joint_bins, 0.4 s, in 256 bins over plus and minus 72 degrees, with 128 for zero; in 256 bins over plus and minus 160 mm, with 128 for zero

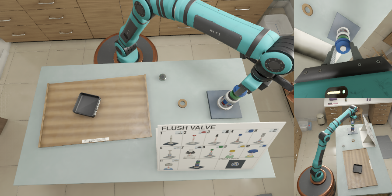R joints -7 23 58 0 99 1, 868 97 1070, 0 0 -100, -11 99 0, 43. Base. Camera 868 -363 1688, -31 20 -93, 60 80 -3

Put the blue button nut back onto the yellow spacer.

128 128 128 129 128 45 138 128 128 128
